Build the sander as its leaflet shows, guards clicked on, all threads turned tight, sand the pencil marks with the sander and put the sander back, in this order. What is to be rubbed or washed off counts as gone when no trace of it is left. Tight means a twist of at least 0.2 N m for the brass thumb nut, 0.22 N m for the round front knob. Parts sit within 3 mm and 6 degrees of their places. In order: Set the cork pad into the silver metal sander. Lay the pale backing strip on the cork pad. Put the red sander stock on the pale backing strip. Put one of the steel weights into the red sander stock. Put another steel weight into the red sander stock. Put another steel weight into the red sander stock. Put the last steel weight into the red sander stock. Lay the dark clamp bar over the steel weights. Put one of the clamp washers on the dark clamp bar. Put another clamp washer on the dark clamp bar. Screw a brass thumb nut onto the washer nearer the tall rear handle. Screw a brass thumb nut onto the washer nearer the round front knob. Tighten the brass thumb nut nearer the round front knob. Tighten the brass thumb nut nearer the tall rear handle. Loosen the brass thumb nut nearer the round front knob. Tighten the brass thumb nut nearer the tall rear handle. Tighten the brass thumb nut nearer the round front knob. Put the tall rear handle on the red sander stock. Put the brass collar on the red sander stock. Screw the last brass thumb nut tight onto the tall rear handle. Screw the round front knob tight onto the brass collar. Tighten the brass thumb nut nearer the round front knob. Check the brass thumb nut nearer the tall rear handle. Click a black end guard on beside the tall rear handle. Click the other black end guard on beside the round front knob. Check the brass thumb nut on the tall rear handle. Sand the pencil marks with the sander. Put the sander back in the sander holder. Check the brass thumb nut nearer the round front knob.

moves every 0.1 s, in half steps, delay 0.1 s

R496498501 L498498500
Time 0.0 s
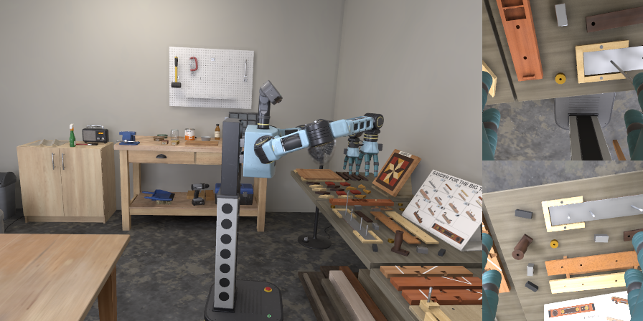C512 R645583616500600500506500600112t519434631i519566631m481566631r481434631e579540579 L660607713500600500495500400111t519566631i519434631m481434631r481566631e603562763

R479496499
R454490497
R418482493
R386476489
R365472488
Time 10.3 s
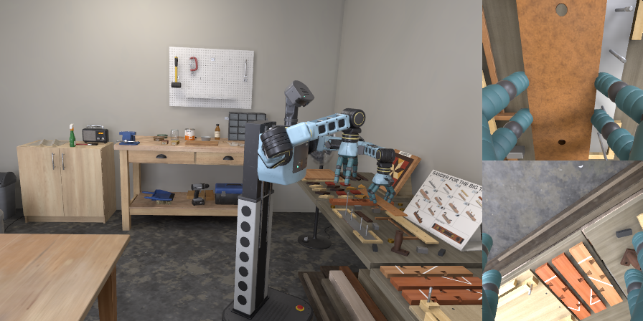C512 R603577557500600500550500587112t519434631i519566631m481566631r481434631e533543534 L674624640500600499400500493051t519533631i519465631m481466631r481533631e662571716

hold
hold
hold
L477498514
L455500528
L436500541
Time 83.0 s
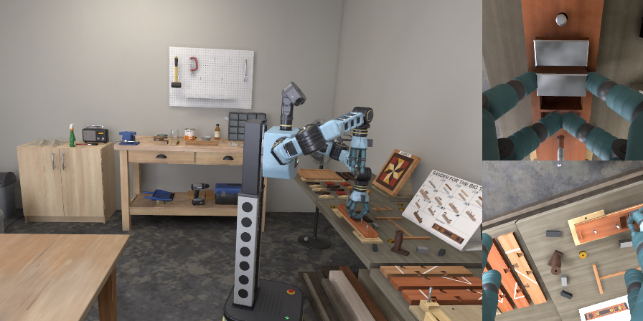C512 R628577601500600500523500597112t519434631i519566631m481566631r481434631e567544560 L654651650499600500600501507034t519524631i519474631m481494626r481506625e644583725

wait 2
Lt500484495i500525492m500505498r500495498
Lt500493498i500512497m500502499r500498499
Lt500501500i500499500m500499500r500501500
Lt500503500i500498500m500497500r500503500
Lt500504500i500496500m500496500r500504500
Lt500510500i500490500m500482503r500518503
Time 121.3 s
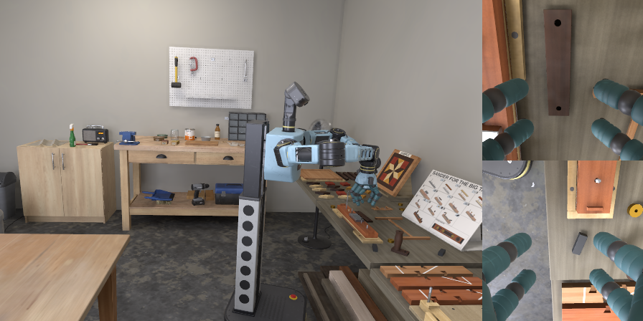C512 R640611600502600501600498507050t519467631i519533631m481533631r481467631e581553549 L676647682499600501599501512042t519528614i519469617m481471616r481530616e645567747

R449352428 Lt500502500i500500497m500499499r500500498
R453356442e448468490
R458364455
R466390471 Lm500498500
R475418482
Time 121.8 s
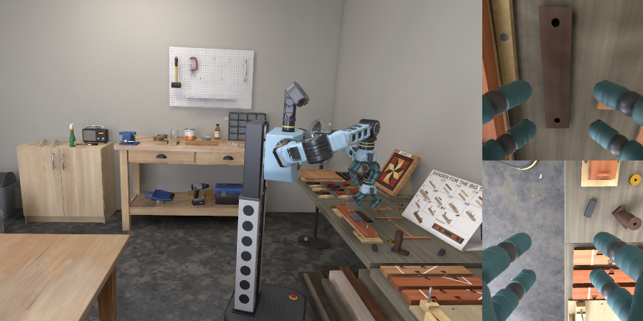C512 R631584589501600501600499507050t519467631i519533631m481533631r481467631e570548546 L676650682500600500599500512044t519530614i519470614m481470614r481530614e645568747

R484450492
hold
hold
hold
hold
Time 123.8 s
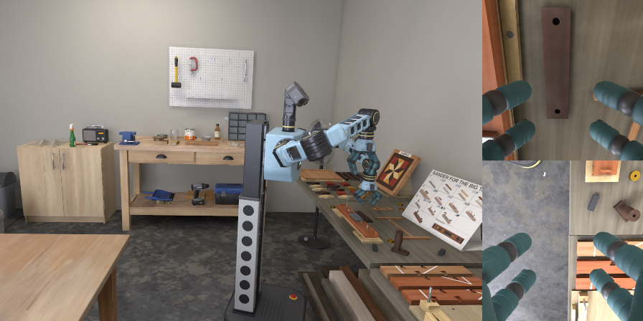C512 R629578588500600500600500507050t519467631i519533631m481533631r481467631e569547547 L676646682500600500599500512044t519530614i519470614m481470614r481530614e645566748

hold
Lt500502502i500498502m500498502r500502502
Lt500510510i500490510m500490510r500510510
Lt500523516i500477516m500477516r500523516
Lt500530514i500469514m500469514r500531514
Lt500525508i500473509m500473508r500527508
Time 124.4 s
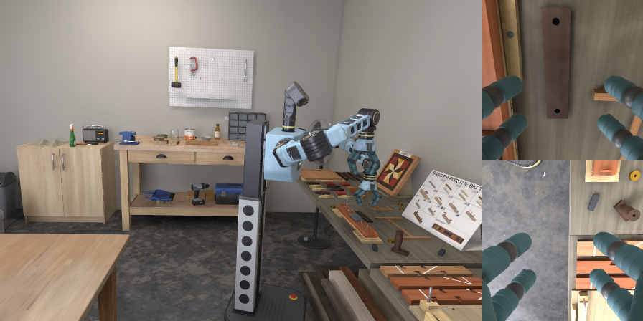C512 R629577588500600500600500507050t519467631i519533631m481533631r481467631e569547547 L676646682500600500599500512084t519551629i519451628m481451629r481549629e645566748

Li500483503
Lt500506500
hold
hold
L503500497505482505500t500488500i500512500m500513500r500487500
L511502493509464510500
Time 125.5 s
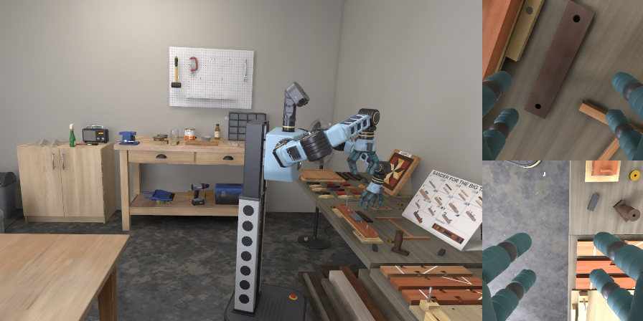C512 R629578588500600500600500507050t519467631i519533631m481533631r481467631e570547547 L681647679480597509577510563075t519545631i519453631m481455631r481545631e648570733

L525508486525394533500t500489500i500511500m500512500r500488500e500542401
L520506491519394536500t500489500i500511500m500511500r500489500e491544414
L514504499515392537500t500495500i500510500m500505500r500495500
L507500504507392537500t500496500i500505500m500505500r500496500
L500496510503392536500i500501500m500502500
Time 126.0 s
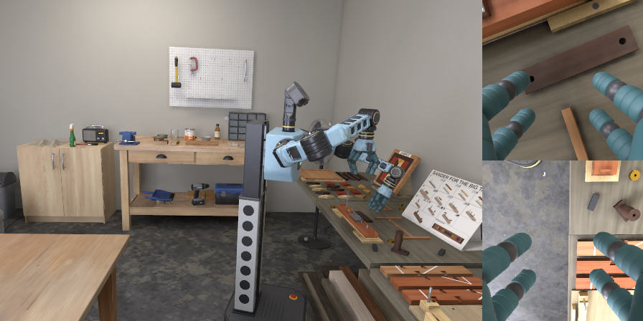C512 R629578588500600500600500507050t519467631i519533631m481533631r481467631e569547547 L684648676452588496511510599049t519532631i519467631m481467631r481533631e648579718

L493494520495392536500t500494499i500507499m500509499r500491499
L486490526488392536500t500499500i500501500m500501500r500499500
L477486532482390535500i500502500e478508670
L470480538476390535500e456504688
L463476540471390534500t500501500e432502692
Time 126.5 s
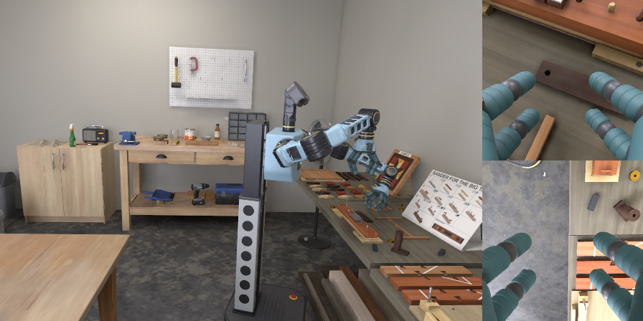C512 R629578588500600500600500507050t519467631i519533631m481533631r481467631e569547547 L682647680451573453439510578044t519530631i519470631m481470631r481530631e645582742

L459474541469392532500e413504680
L458476539468398530500e401500658
L461478534472406528500
L469492526477426522500
L478504518483448515500
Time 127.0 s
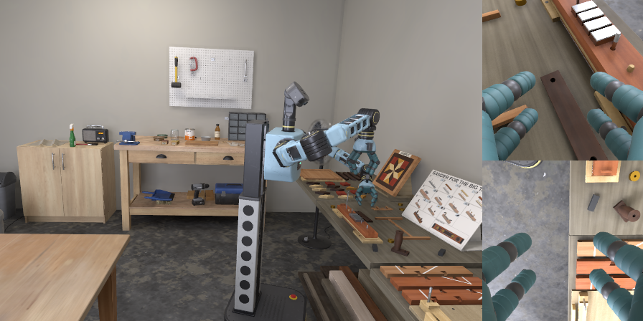C512 R629577588500600500600500507050t519467631i519533631m481533631r481467631e569547547 L676643686484554417402503521044t519530631i519470631m481470631r481531631e628582772

L486508510490470509500
hold
hold
hold
L498500500
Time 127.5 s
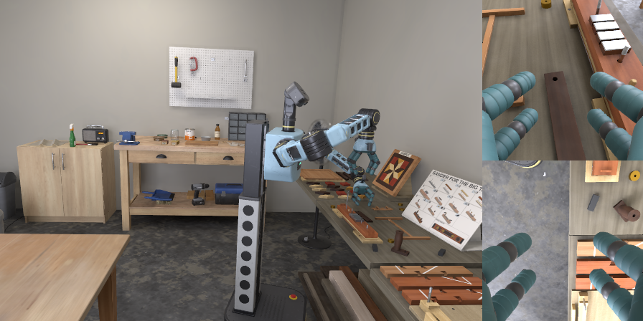C512 R629577588500600500600500507050t519467631i519533631m481533631r481467631e570547547 L674644687493550414400500508044t519530631i519470631m481470631r481531631e623582776

hold
L497510497
L497528486e503524489
L495546479e504540483
L496554474e506548476
L496554474e506546476
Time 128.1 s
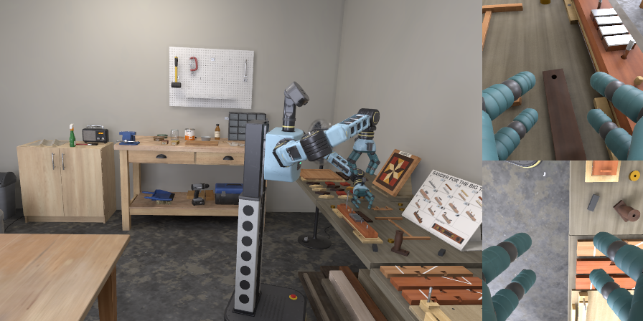C512 R629577588500600500600500507050t519467631i519533631m481533631r481467631e570547547 L674650684493550414400500508044t519530631i519470631m481470631r481531631e624587774

L496546476
L496536483
L497520488
hold
hold
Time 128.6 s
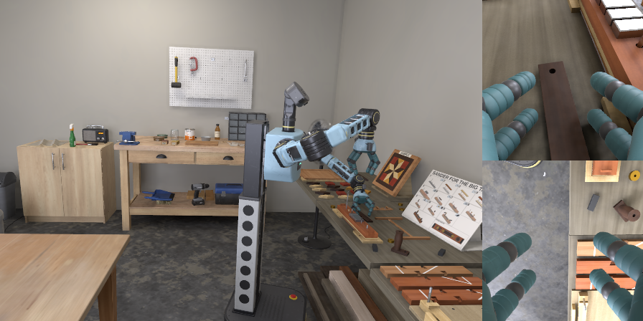C512 R629577588500600500600500507050t519467631i519533631m481533631r481467631e570547547 L674656681493550414400500508044t519530631i519470631m481470631r481531631e625592771

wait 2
L498500500
L498504500
L498506500
L498508500e495516495
L498510500e495516495
L498510500
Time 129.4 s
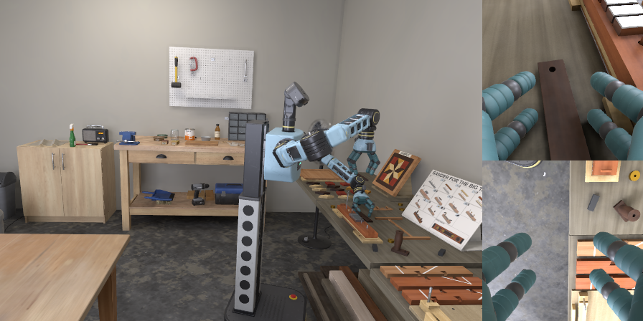C512 R629577588500600500600500507050t519467631i519533631m481533631r481467631e570547547 L674658681493550414400500508044t519530631i519470631m481470631r481531631e625593770

L498498500
hold
hold
hold
hold
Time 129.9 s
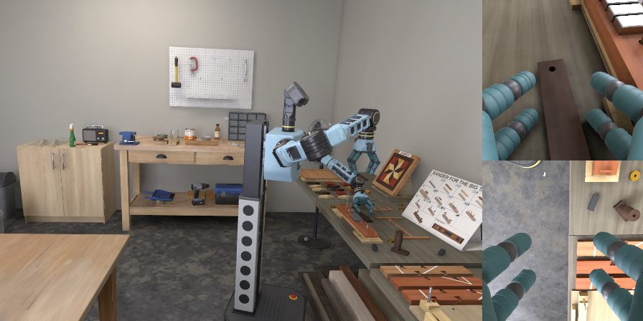C512 R629578588500600500600500507050t519467631i519533631m481533631r481467631e570547547 L674658681493550414400500508044t519530631i519470631m481470631r481531631e624594770

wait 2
L498502500
L498504500
L498508500
L498510500500498500500
L498498500500500500500
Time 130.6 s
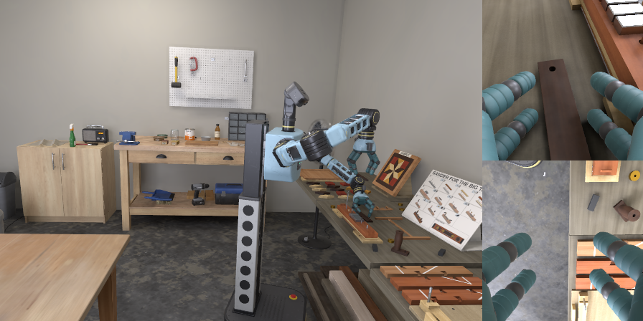C512 R629577588500600500600500507050t519467631i519533631m481533631r481467631e570547547 L674658681493550413400500508044t519530631i519470631m481470631r481531631e624594770

hold
hold
hold
Lr500499500
hold
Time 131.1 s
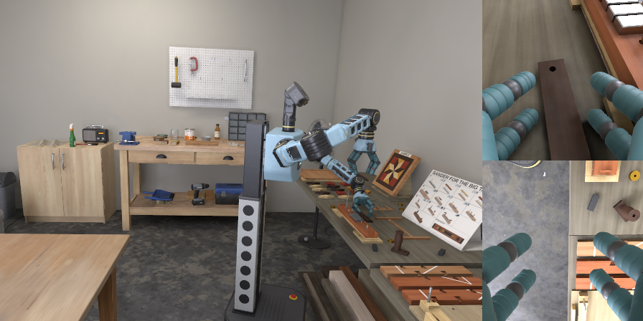C512 R629578588500600500600500507050t519467631i519533631m481533631r481467631e570547547 L674658681493550414400500508044t519530631i519470631m481470631r481531631e624594770

Lm500510501r500490501
L498500500
Lm500510500r500490500
Lm500511499r500489499
Lm500512499r500488499
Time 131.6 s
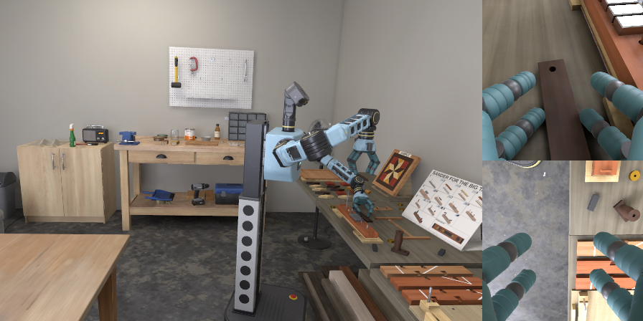C512 R629577588500600500600500507050t519467631i519533631m481533631r481467631e570547547 L674657681493550414400500508044t519530631i519470631m481477632r481523632e624594770

hold
Lm500511498r500489498
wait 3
L498488500
L498476500
L498464500
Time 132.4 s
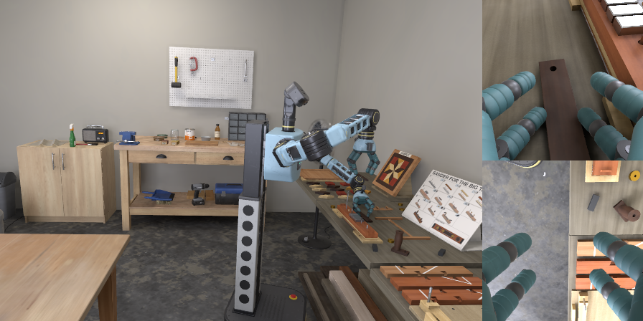C512 R629578588500600500600500507050t519467631i519533631m481533631r481467631e570547547 L674657681493550414400500508044t519530631i519470631m481477633r481522633e624593771

L498462499
L498472499
L498484500
hold
hold
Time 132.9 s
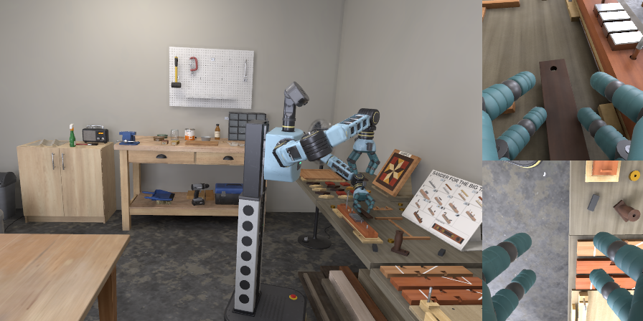C512 R629577588500600500600500507050t519467631i519533631m481533631r481467631e569547547 L674651681493550414400500508044t519530631i519470631m481477633r481522633e624591772

hold
L498498525
L497498556
L497498596500502500500
L496498625
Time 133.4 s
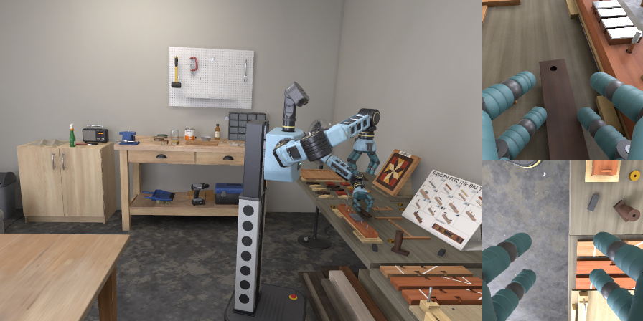C512 R629577588500600500600500507050t519467631i519533631m481533631r481467631e569547547 L674651688493550414400500508044t519530631i519470631m481477633r481522633e621590775

L497498645500504500500
L497498653
L496498649500504502500e475474525
L497496637500504502500
L496496610
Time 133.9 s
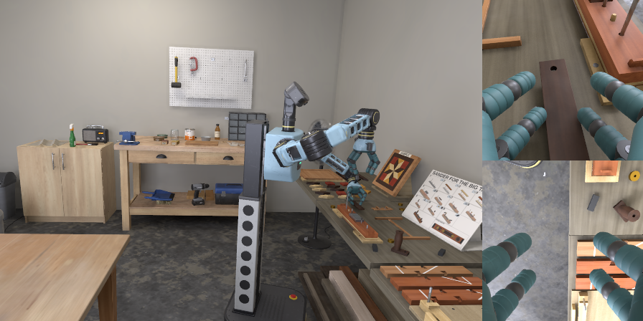C512 R629577588500600500600500507050t519467631i519533631m481533631r481467631e569547547 L673651716491550414400499510044t519530631i519470631m481477633r481522633e614585782

L496498583
L496500550
hold
L498498509
hold
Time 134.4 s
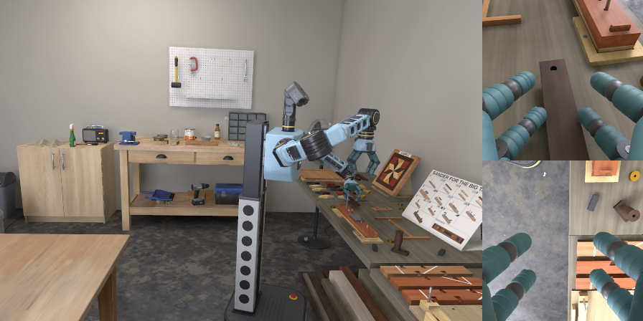C512 R629577588500600500600500507050t519467631i519533631m481533631r481467631e570547547 L673651727490550414401499511044t519530631i519470631m481477633r481522633e613584783

hold
L498516500
L496530501
L496530499500498500500
L496518499
hold
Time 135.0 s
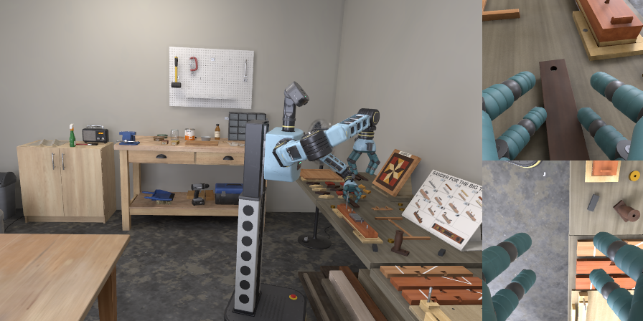C512 R629577588500600500600500507050t519467631i519533631m481533631r481467631e570547547 L673655727490550414401499510044t519530631i519470631m481477633r481522633e614586782

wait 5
L500498498
hold
hold
L498500499
hold
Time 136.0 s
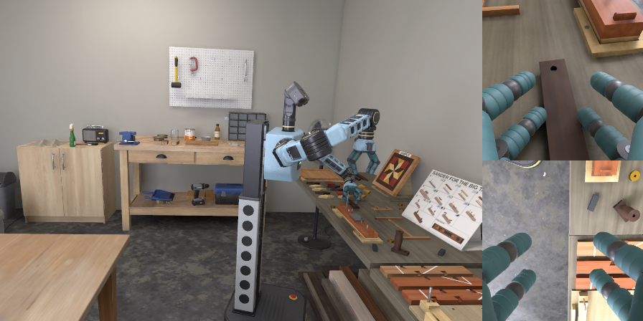C512 R629577588500600500600500507050t519467631i519533631m481533631r481467631e570547547 L673655727491550414400499510044t519530631i519470631m481477633r481522633e614586782

hold
L498500499
L498504499
L498506499
L498510500
L498510500
L498510500
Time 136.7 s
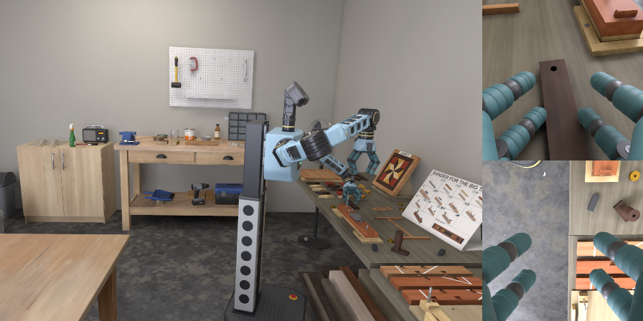C512 R629577588500600500600500507050t519467631i519533631m481533631r481467631e570547547 L673657727491550414400499510044t519530631i519470631m481477633r481522633e614587781

L498510499
L498498499
hold
hold
hold
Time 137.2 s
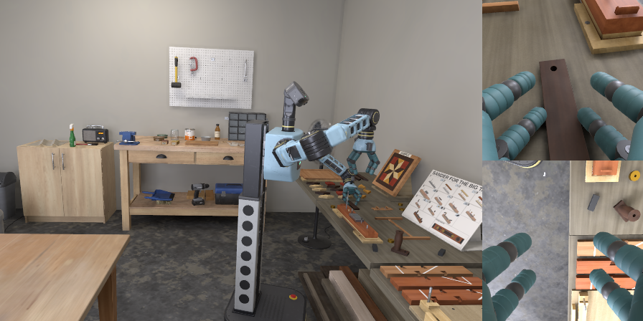C512 R629577588500600500600500507050t519467631i519533631m481533631r481467631e570547547 L673657727491550414400499510044t519530631i519470631m481478633r481522633e614587781

hold
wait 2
L500502500
L500504500502502501500
L500508500
L498498500500500500500
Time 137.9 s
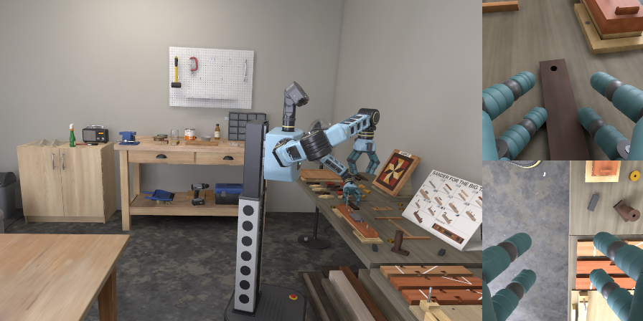C512 R629577588500600500600500507050t519467631i519533631m481533631r481467631e570547547 L673657727490550414401499510044t519530631i519470631m481478633r481522633e615587781

L498498500500500500500
hold
hold
hold
hold
Lm500492500r500508500
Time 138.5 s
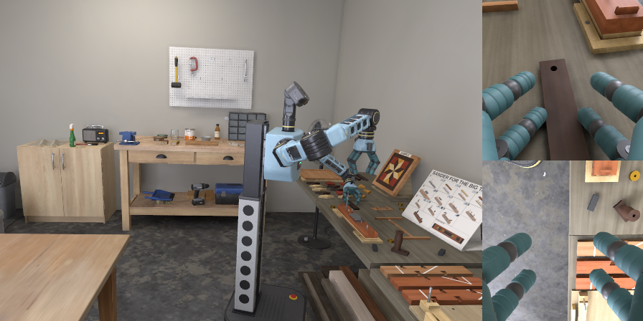C512 R629577588500600500600500507050t519467631i519533631m481533631r481467631e570547547 L673657727490550414401499510044t519530631i519470631m481478633r481522633e615587781

Lm500488500r500512500
Lm500488500r500512500
Lm500487500
Lm500493500r500501500
Lm500501500r500497500
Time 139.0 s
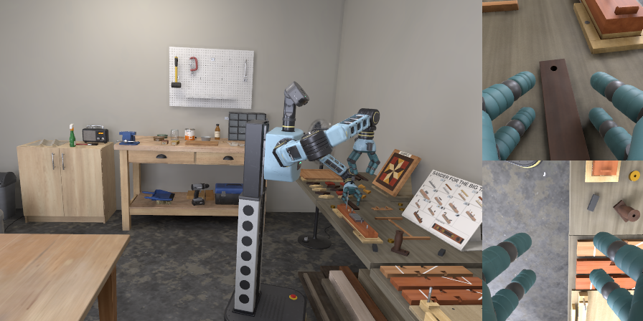C512 R629577588500600500600500507050t519467631i519533631m481533631r481467631e570547547 L673657727490550414401499510044t519530631i519470631m481464633r481533633e615587781

Lm500506500
Lr500497500
Lm500505500
hold
hold
L500480498
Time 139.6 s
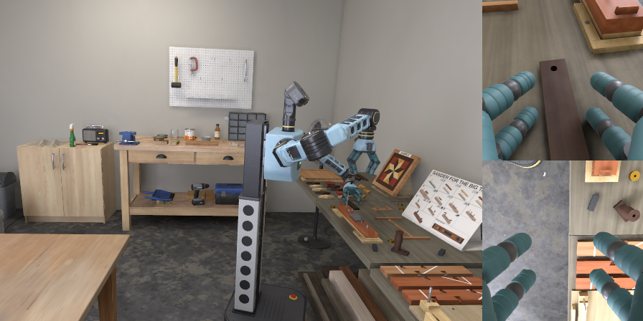C512 R629577588500600500600500507050t519467631i519533631m481533631r481467631e570547547 L673657727490550414401499510044t519530631i519470631m481470633r481530633e615587781

L500464498
L500462500m500500499r500500499
Lr500501499
Lm500499498r500501498
hold
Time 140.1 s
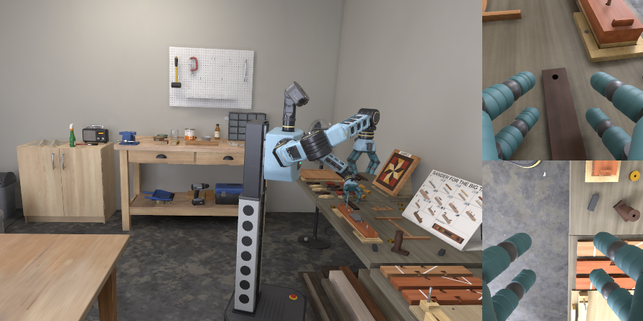C512 R629577588500600500600500507050t519467631i519533631m481533631r481467631e570547547 L673652727490550414401499510044t519530631i519470631m481470633r481530633e613584782

Lm500499499r500501499
hold
Lt500502500i500498500m500497500r500502500
Lt500510502i500489502m500489502r500511502
Lt500520502i500479502m500477502r500523502
Lt500528501i500469500m500473501r500527501
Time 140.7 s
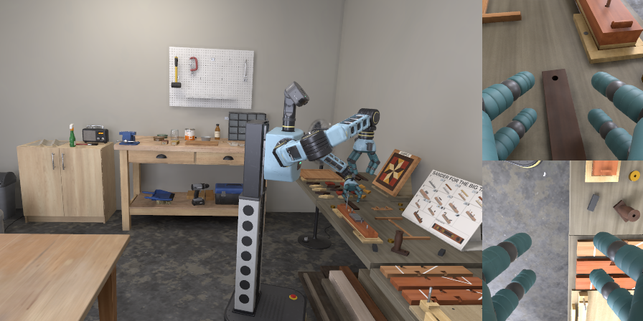C512 R629577588500600500600500507050t519467631i519533631m481533631r481467631e570547547 L673652727490550414401499510055t519536632i519465632m481464633r481536633e613585782

Lt500526498i500476499m500474498r500526498
Li500481497r500517497
Lt500508498
Li500495499m500496499
hold
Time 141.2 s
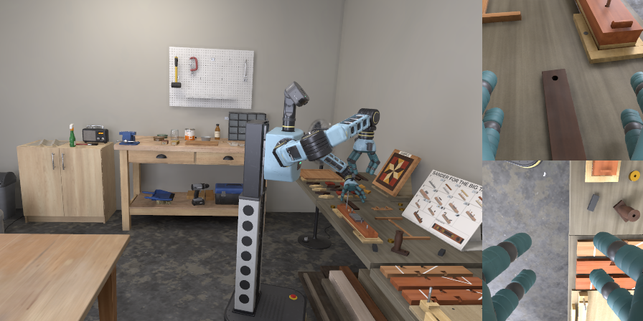C512 R629577588500600500600500507050t519467631i519533631m481533631r481467631e570547547 L673652727490550414401499510111t519565631i519435631m481436632r481564631e614585782

L502494501510500500500t500488500i500512500m500511500r500488500
L513484503526496498500i500512500r500488500
L524478506549494498500t500489500r500489500
L533476510571490495500t500490499i500510499m500509499r500490499
L529478507587486495500t500489498i500511500m500510500r500489499
